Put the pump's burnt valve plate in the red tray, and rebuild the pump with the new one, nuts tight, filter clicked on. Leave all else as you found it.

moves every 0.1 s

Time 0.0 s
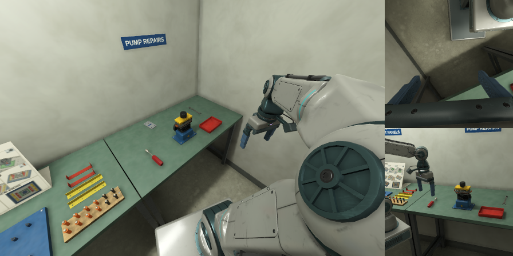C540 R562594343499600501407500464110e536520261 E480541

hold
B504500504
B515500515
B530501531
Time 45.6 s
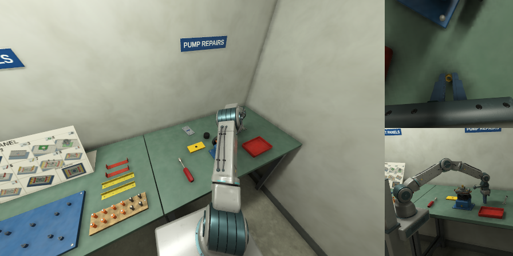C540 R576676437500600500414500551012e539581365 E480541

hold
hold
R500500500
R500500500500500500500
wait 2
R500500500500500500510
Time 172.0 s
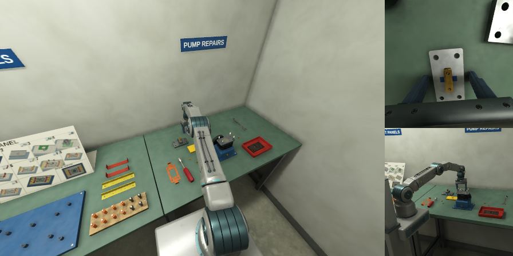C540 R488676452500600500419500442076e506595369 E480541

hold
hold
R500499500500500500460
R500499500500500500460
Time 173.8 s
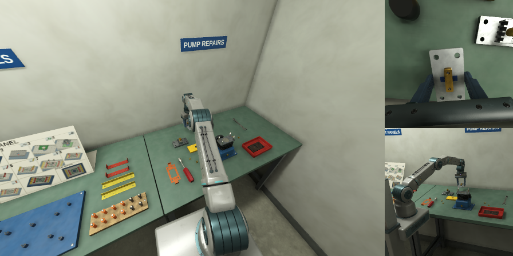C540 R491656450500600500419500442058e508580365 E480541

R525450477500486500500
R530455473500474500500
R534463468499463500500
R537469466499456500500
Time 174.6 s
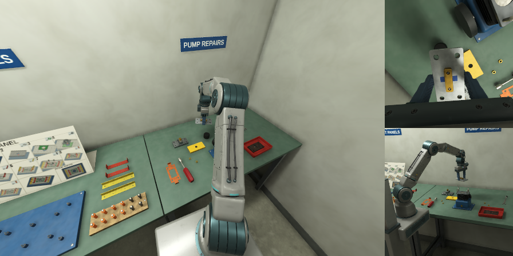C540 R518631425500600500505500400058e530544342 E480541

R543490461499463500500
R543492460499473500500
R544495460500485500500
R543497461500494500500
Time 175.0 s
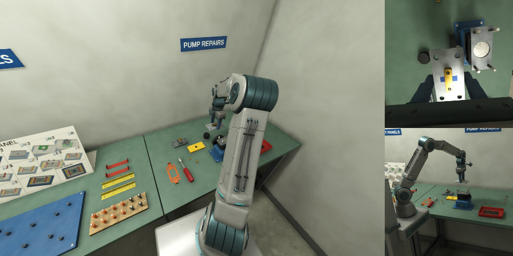C540 R536628409500600500543500410058e539535328 E480541

R539500464
R533504469
R522510479
R512514489
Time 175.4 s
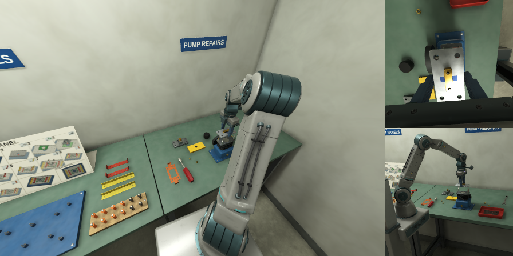C540 R550630397500600500544500410058e542531320 E480541

R504511497
R501504499
hold
hold
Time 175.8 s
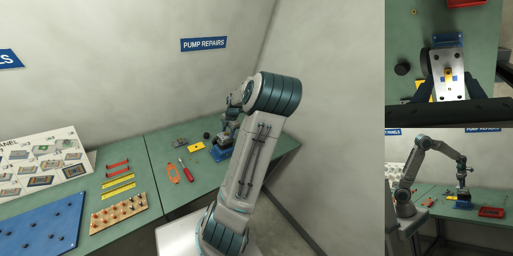C540 R551633396500600500544500410058e543531320 E480541

hold
R500499500
R500500499
R500502499
R501503499
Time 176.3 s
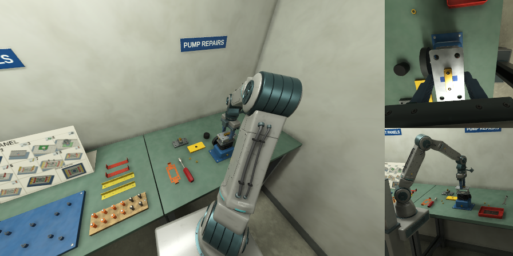C540 R551634396500600500544500410058e543531320 E480541

R500504500
R500504500
R500505500
R500505500
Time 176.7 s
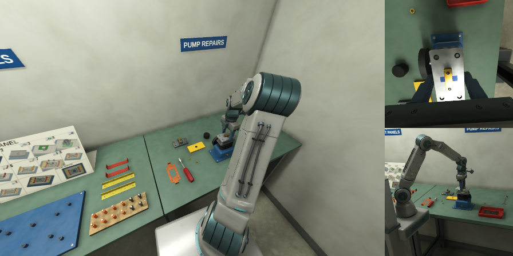C540 R551636396500600500544500410058e544532321 E480541

R500505500
R499504500
R500504500
R500505500
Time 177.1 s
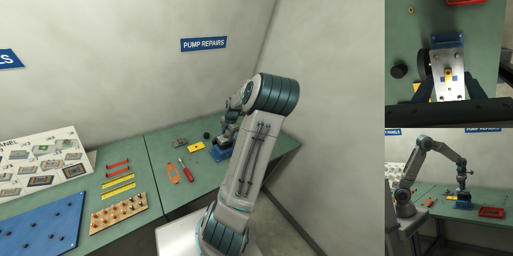C540 R551639396500600500544500410058e544532322 E480541

R500505500
R499505500
R500504499
R500504499
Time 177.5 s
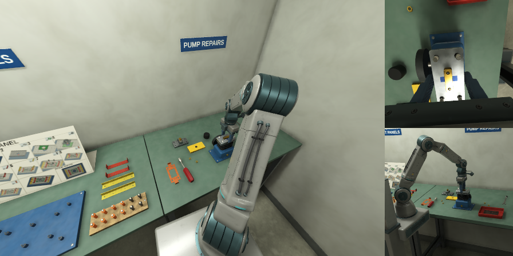C540 R551641396500600500544500410058e545533323 E480541

R500504500
R500504500
R500503500
hold
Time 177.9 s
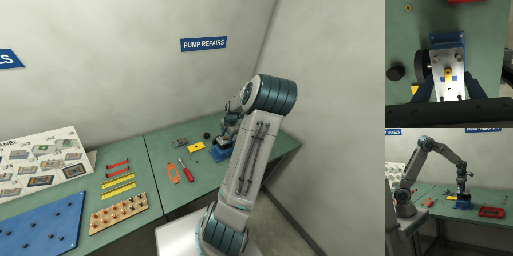C540 R551643396500600500544500410058e545534324 E480541

hold
R500501500500500500518
hold
hold
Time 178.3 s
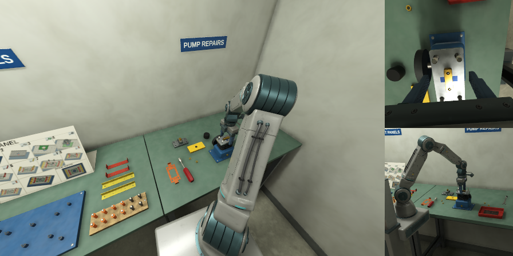C540 R551643396500600500544500410076e545534325 E480541

hold
R500498499
R500487499
R498474498
R488466491
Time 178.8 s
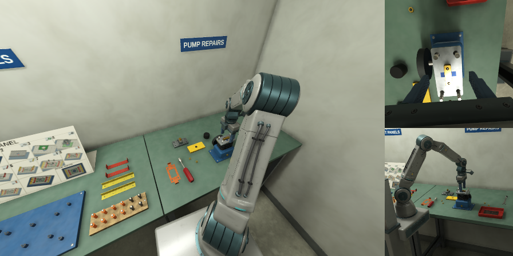C540 R551637396500600500544500410076e544532322 E480541

R475467482500500500460
R461476472500500500460
R453486466500500500460
R450495463499500500470
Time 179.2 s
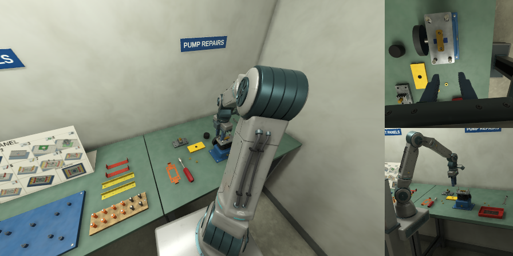C540 R535628384500600501544500410036e535525310 E480541

R449499463
R449502463
R449504462
R449507462
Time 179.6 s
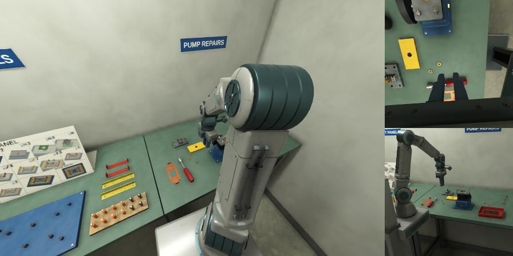C540 R515629368501600500544500410016e527521299 E480541

R449510463
R451515464
R452519465
R453525466500499501500
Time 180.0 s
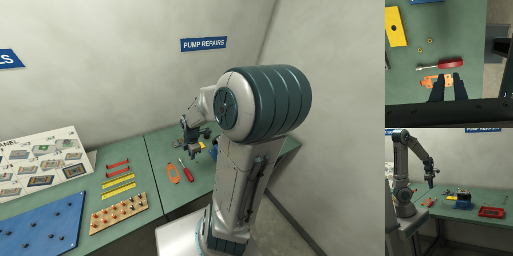C540 R495636354501600500544500410016e521520293 E480541

R456530468
R461538471
R466545476
R474551482
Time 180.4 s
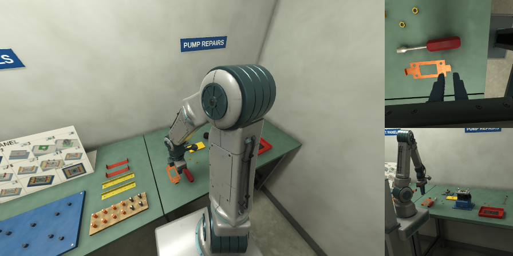C540 R480652342500600500545500411016e517522303 E480541

R483552487
R491545492
R496535496
R499519499
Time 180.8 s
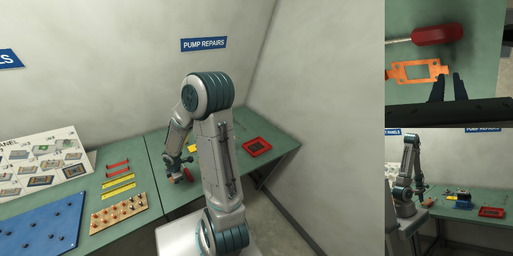C540 R476669339500600500545500411016e508530320 E480541

R500507500
hold
hold
hold
hold
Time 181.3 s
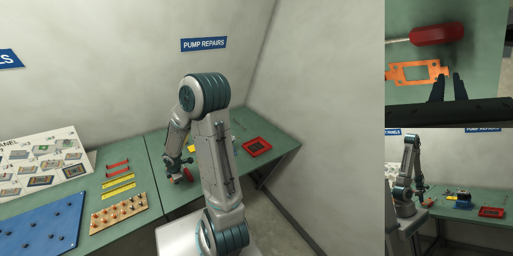C540 R476670339500600500545500411016e506531321 E480541

R502507500
R503514501
R502516501
R501513500
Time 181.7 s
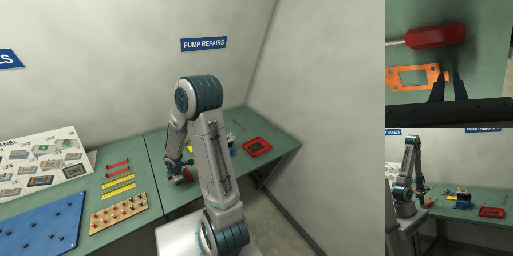C540 R477675340500600500545500411016e503533324 E480541

R500507499
hold
R500500500
hold
hold
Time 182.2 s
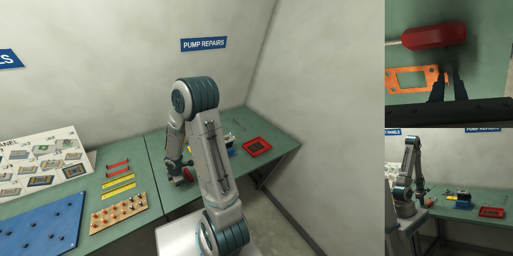C540 R477676340500600500545500411016e501534325 E480541

R500500500500499500485
hold
R500500500500500500500
hold
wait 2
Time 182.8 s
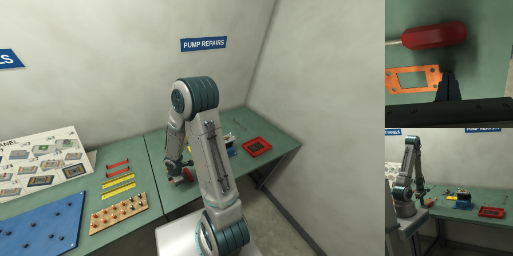C540 R477676340500600500545500411000e501534325 E480541

R500487501500503500500
R501473501500508500500
R504457504500518500500
R508448506500528500500
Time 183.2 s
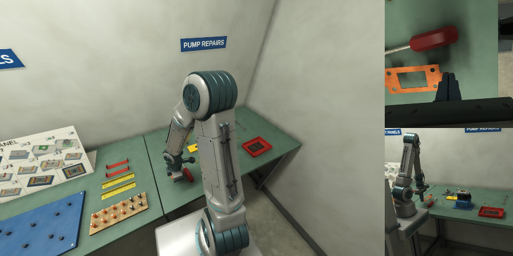C540 R478664341500600500529500404000e508529318 E480541

R513444512500536500500
R519446516500541500500
R526451522500544500500
R532457527500545500500
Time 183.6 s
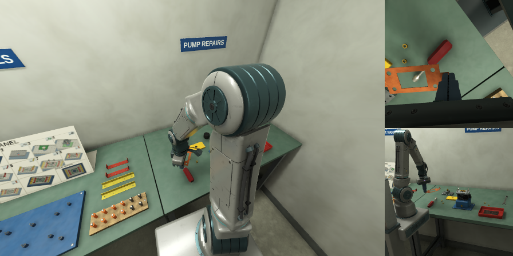C540 R486643348500600500472500404000e518521298 E480541

R537464530500545500500
R541470533500544499500
R544477536500541499500
R545482537500537499500
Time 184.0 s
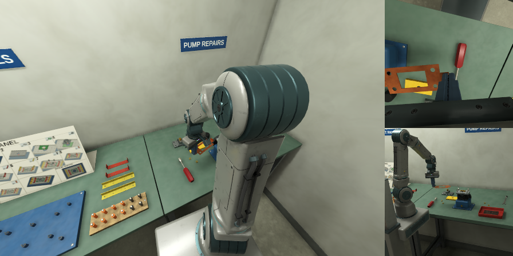C540 R503631361500600500423500437000e521520293 E480541

R546487538500528500500
R547491538501518500500
R547495538501509499500
R547497538500503499500
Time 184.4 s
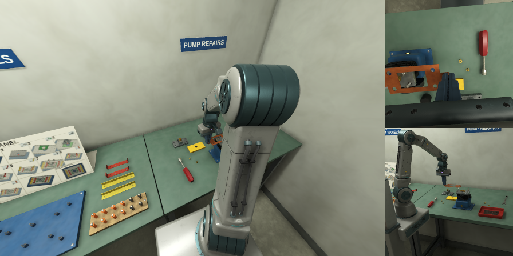C540 R521628377500600500410500456000e525521302 E480541

R543501535
R537505530
R525512520
R513516511
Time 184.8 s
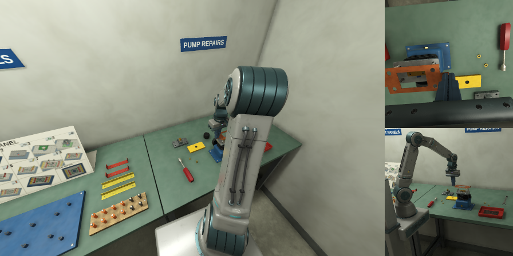C540 R534631388500600499410499456000e530525313 E480541

R504512504
hold
hold
hold
R500500500
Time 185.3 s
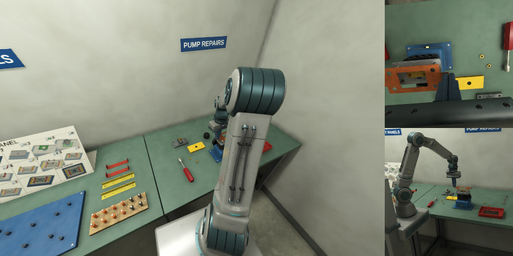C540 R535633388500600500410500456000e530526315 E480541

hold
R500501499
R500503499
R500505499
R500506500
